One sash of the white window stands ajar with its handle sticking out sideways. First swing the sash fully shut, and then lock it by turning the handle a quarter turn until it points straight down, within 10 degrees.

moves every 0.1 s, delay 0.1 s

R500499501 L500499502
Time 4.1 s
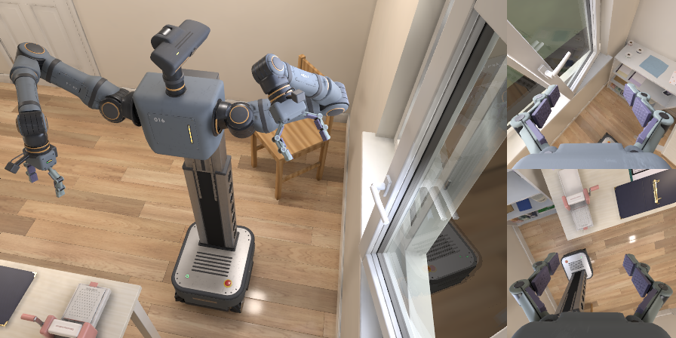C550 R339732437486596476413499550106e319676527 L535677422544561434415506448106e562694493

R500500501 L500500502e500501500
R500503502e500505500 L500503502e500504500
R500508502e499511500 L500508502e500509499
R500513502e499516500 L500513501e500514500
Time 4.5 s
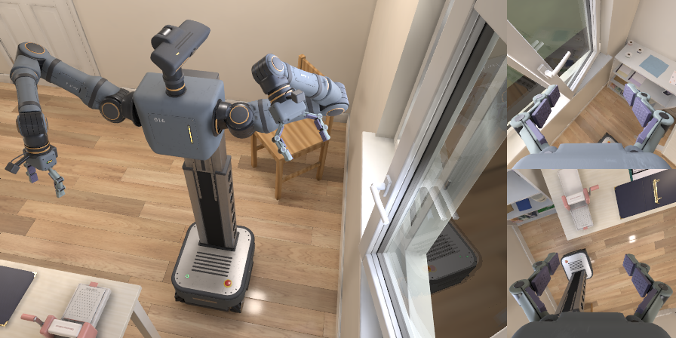C550 R339733437486596476413499550106e319677527 L535678422544561434415506448106e562695493

R500517501e500518500 L500517501e500518500
R500521501e499524500 L501522501e501526492
R500526501e497530499 L501526502e501530491
R500530502e495537498 L501531502e501530494
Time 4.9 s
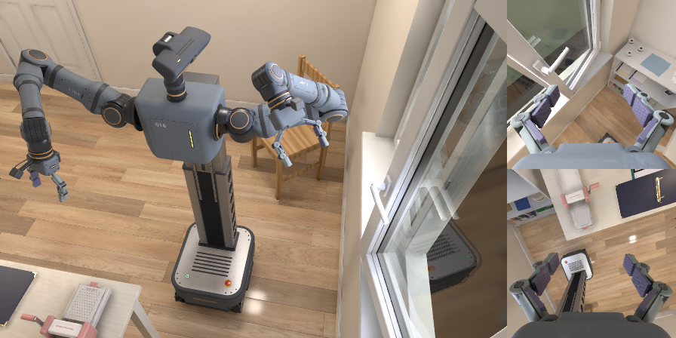C550 R339741437486596476413499550106e319685527 L534686422544561434415506448106e562703491

R500531501e495537498 L501531502e500528500
R500531502e496536498 L500532502e500526501
R500529502e499530499 L500529502e500527501
R501529502e499530499 L501530502e500527501
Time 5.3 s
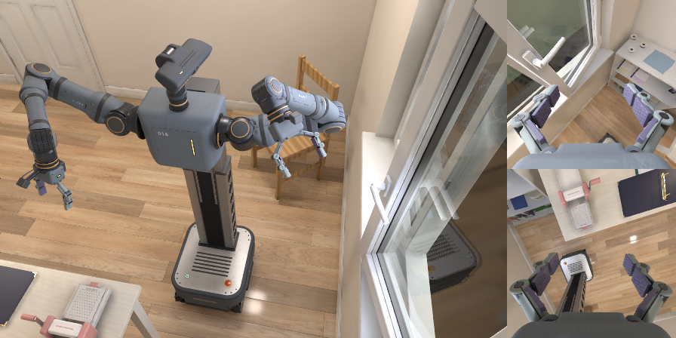C550 R339751437486596476413499550106e317697526 L534696422545561435415506447106e562713491

R500527502e501526500 L502528502e500527501
R500529501e499530499 L502530502e500527501
R500528501e499530499 L501530502e500527501
R500529501e499531499 L501530502e500527501
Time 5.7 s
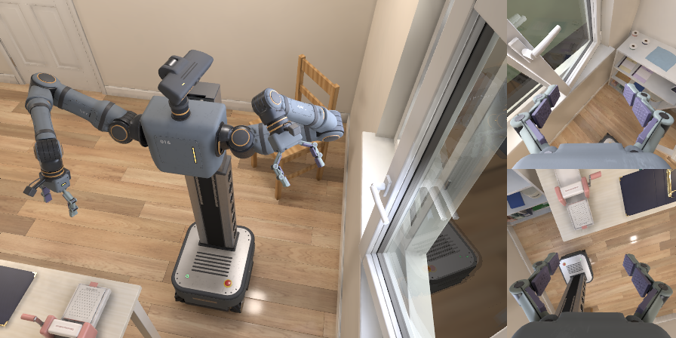C550 R339761437486596476413499550106e317707526 L534706422545561435415506447106e562723491

R500528502e500529500 L501529502e500527500
R500528502e500529500 L502529502e500527500
R501526502e501525500 L502528502e500528500
R501526501e501526500 L502528502e500528500
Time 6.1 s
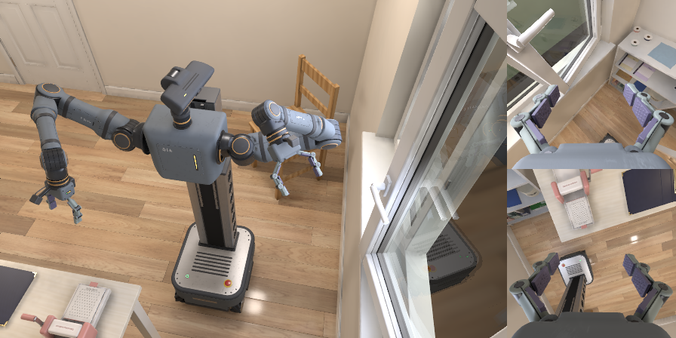C550 R339771437486596476413499550106e317717526 L534716422545561435415506447106e562733491

R500527501e501526500 L501528502e500528500
R500528501e500529500 L501529502e500528500
R500528501e500529500 L501529502e500528500
R500529501e498531499 L501530502e500527500
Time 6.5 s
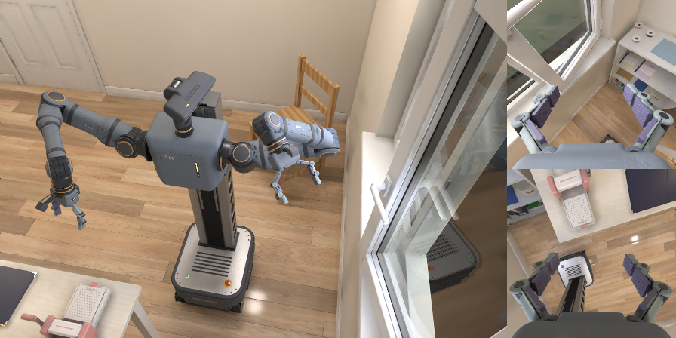C550 R339781437486596476413499550106e318727526 L534726422545561435415506447106e562743491

R500528501e499530499 L501529502e500527500
R500529501e498531499 L501530502e500527500
R500527501e501526500 L501528502e500528500
R500528501e499529500 L501530502e500528500
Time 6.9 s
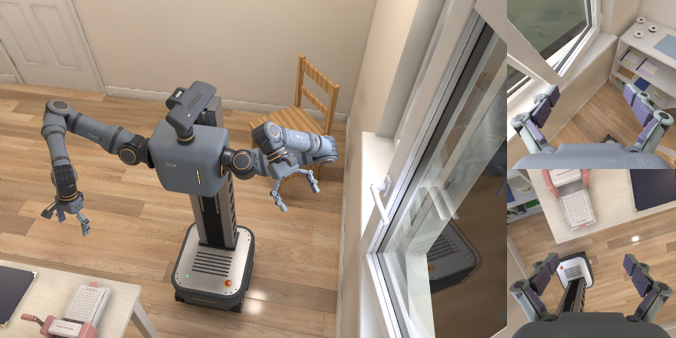C550 R339792437486596476413499550106e317737526 L534737422545561435415506447106e562753491

R500527502e501527500 L501529501e500528500
R500528502e500528500 L501529501e500528500
R500529501e499529500 L501529501e500528500
R500529501e499529500 L501529502e500528501
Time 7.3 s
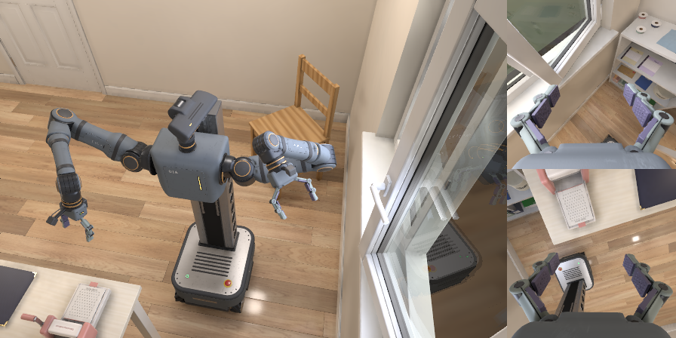C550 R339801437486596476413499550106e318747526 L534746422545561435415506447106e562763491

R501526501e501526500 L501527502e500528501
R500522501e506517502 L501524502e500527503
R500517501e507512503 L501519502e499519510
R500513501e505509501 L501513502e499512509
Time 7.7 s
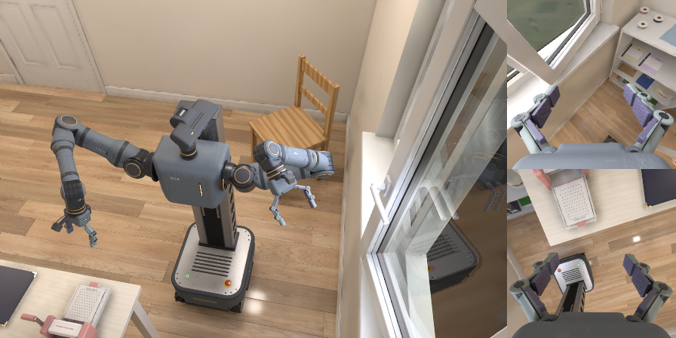C550 R339809437486596476413499550106e319754527 L534755422545561434415506448106e562772492

R501508501e501507500 L500507502e499506506
Re500504500 L499503501e500504500
R500501501 Le500502498
hold
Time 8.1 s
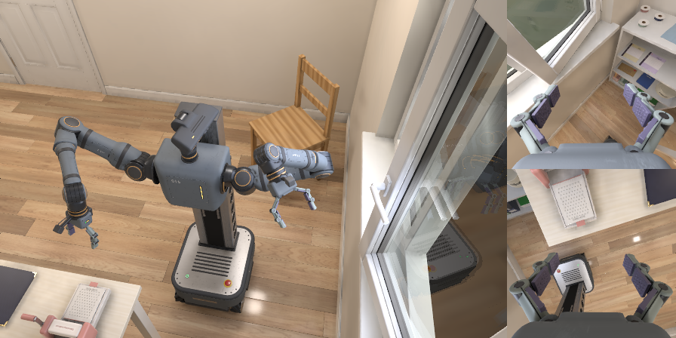C550 R339811437486596476413499550106e319755527 L534757422545561434415506448106e562773493

hold
hold
L503497500497497502500
L506495497495493505500
L510492494492489508500
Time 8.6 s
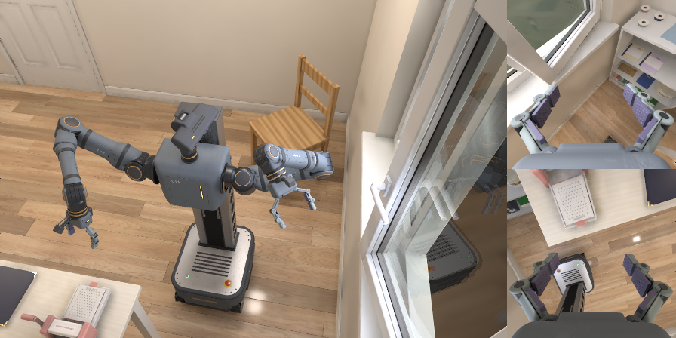C550 R339811437486596476413499550106e319756527 L535756422545560434416504446106e562774492

L513490492490486510500
L514488491488484511500
L514488491487484511500
L515487491486484511500
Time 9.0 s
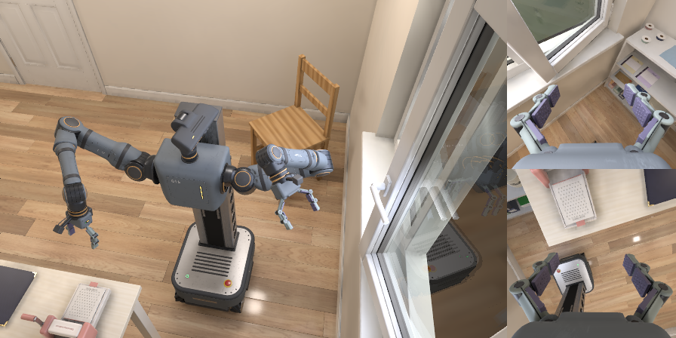C550 R339811437486596476413499550106e319756527 L540753418550558435428485432106e561770496

L514487491486484511500
L516486491486484510500
L515486491486484510500
L515485492485485509500
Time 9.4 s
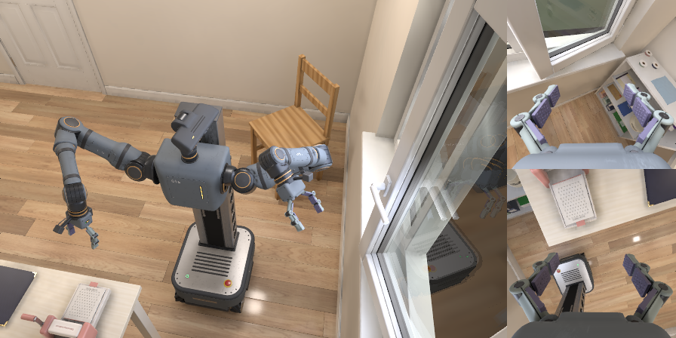C550 R339811437486596476413499550106e319756527 L545749415554554436443468424106e559766499

L515484492484485509500
L516483492484485508500
L516483492484485508500
L516482493483485508500
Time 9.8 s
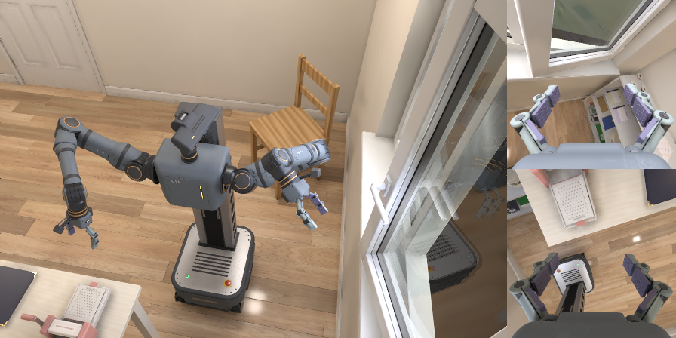C550 R339811437486596476413499550106e319756527 L551743411561548437464446424106e557761501

L515482493483486508494
L515480493482486507500
L515480492482487506488
L514479492481488506500
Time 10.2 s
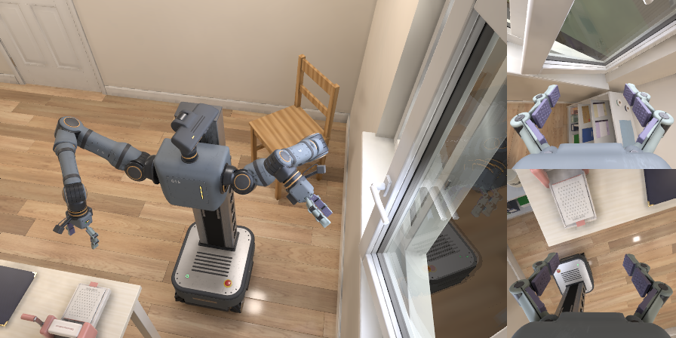C550 R339811437486596476413499550106e319756527 L556737408568541439483429432097e554755502

L514478493481488506491
L513477493480488505500
L513476493480489505492
L511475493479490504500
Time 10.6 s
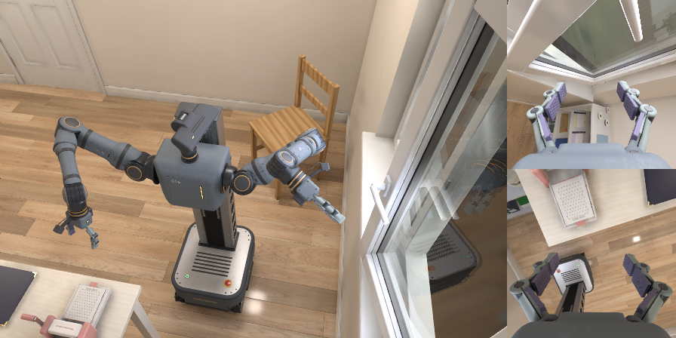C550 R339811437486596476413499550106e319756527 L561730405574532441497414449084e551750503

L511474493479490504492
L510473493478491503500
L509472493478492503493
L507471493478493503500
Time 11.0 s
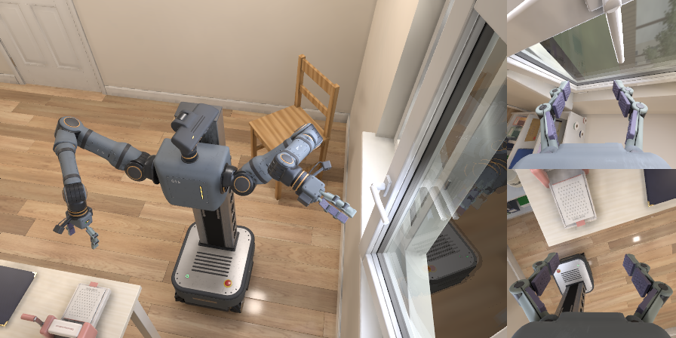C550 R339812437486596476413499550106e319756527 L565722403579522443505405469074e547745502

L505470492478494502493
L503473493480495501500
L502477494483497501500
L501486497
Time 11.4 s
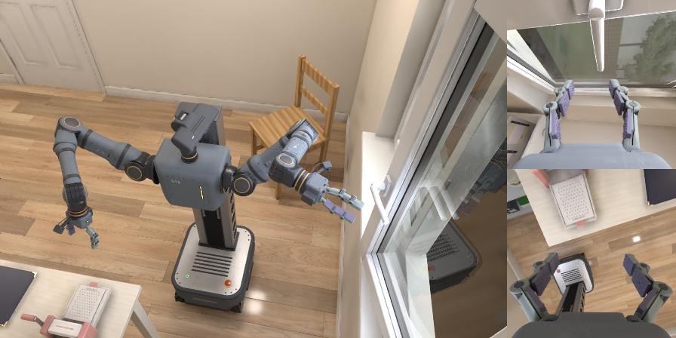C550 R339812437486596476413499550106e319756527 L566712399583509445509400496064e542739501

L501493499495500500500
hold
hold
hold
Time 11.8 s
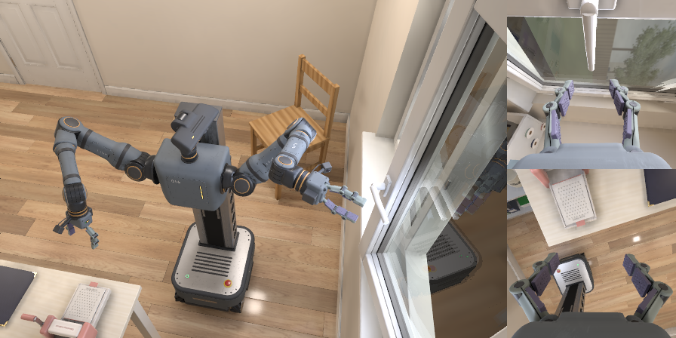C550 R339811437486596476413499550106e319756527 L567710399583507445509400501064e542739501

hold
hold
L500499503
hold
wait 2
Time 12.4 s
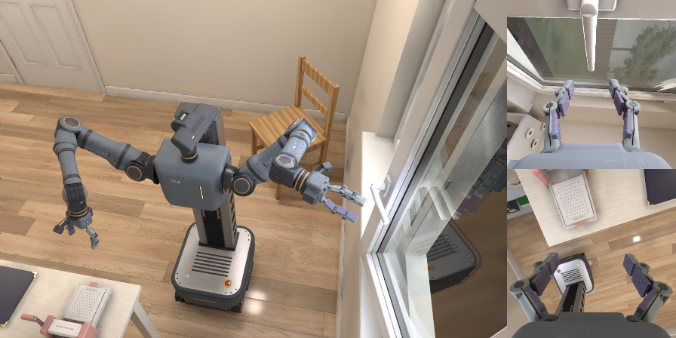C550 R339811437486596476413499550106e319756527 L567710399583507445509400501064e542739501

L500499501
hold
L503499500500499500500
L519501495500496500500
L537503490500493500480
L545505488501491500500
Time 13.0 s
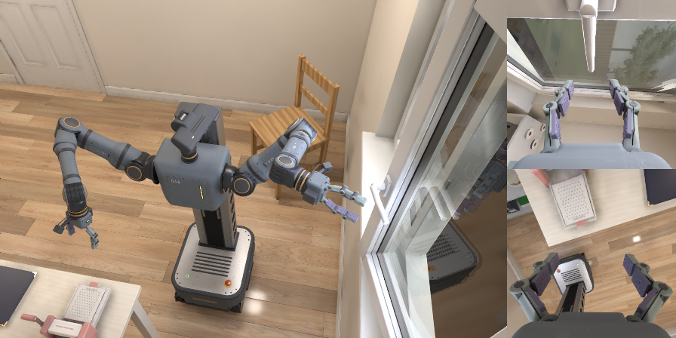C550 R339812437486596476413499550106e319756527 L569710398584507447509400501064e543740498

L541505489501492500472
L529502493501494500500
L519499497500496500500
L510498500
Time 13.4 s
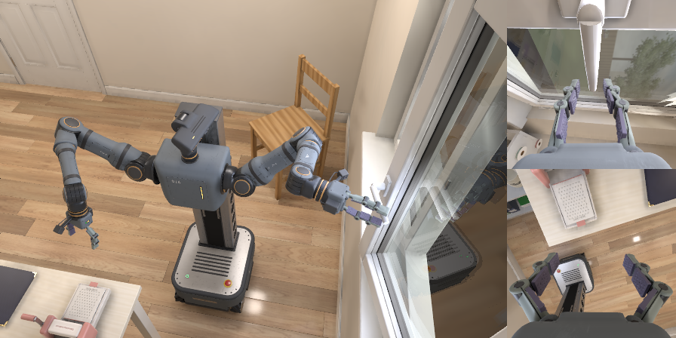C550 R339811437486596476413499550106e319756527 L584712394589508455509400500036e546742492

L504499501
hold
L500500501500500500464
hold
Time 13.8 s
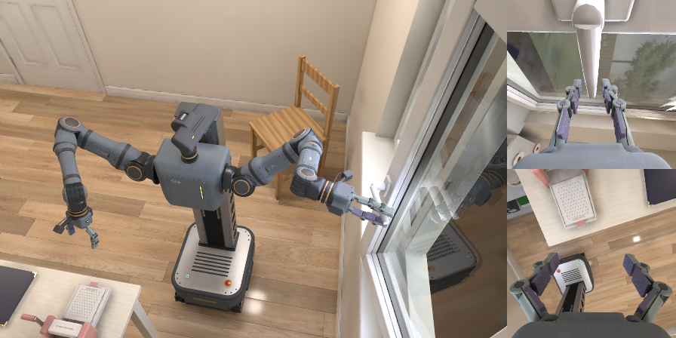C550 R339811437486596476413499550106e319756527 L585712394589508456509400500036e546742492

hold
hold
hold
hold
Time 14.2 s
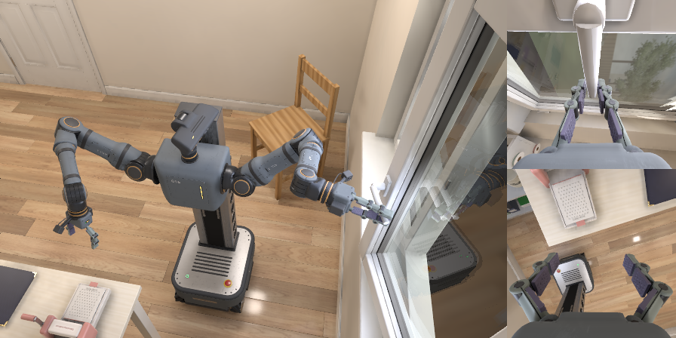C550 R339811437486596476413499550106e319756527 L585712394589508456509400500016e546742492

hold
L499500502500500500500
hold
hold
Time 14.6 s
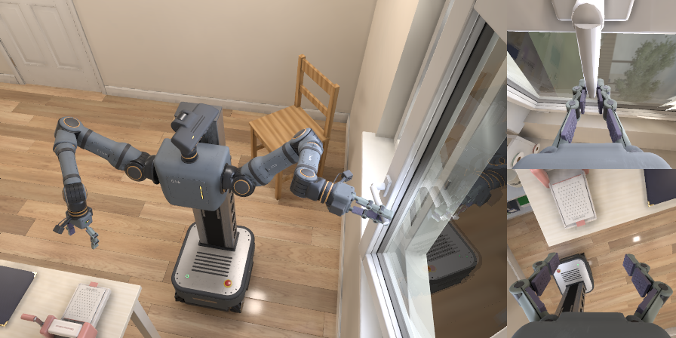C550 R339812437486596476413499550106e319756527 L585712394589508456509400500015e546742492

L507499503500502500500
L516499503500504500500
L530499504500508500500
L542500505500511500500
L549500504500512500500
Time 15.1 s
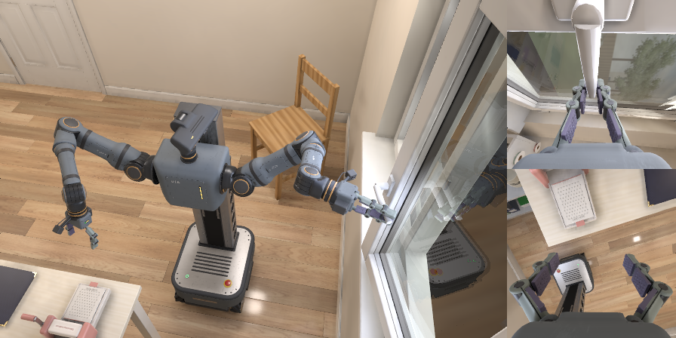C550 R338812437486596476413499550106e319756527 L590712395586508450509400500016e553751492

L549500502500512500500
L542500501500510500500
L534500500500508500500
L525500500500506500500
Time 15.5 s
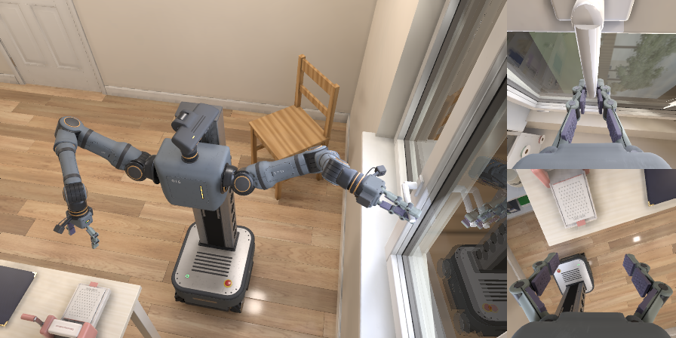C550 R339811437486596476413499550106e319756527 L607712395578508438508400499016e559764489

L519500500500504500500
L514500500500503500500
L510500500
L508500500
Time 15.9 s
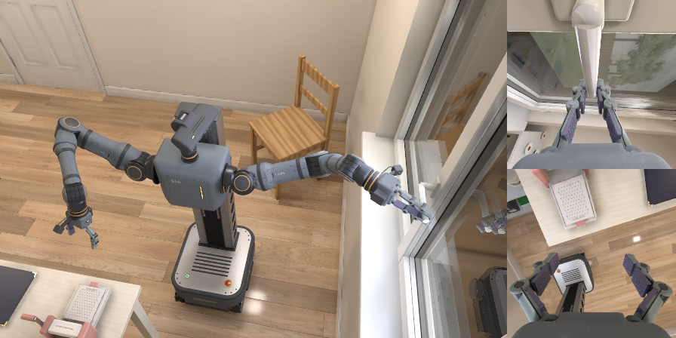C550 R339812437486596476413499550106e319756527 L612712395574507433508400498016e560766488

hold
hold
L507500500500500500500
hold
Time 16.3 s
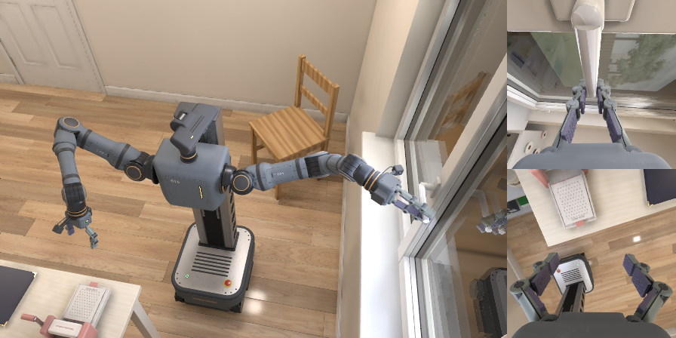C550 R338812437486596476413499550106e319756527 L612712395574507433508400498015e560766488

hold
L508503500501499500500
L509507500502498500500
L509510500503498500500
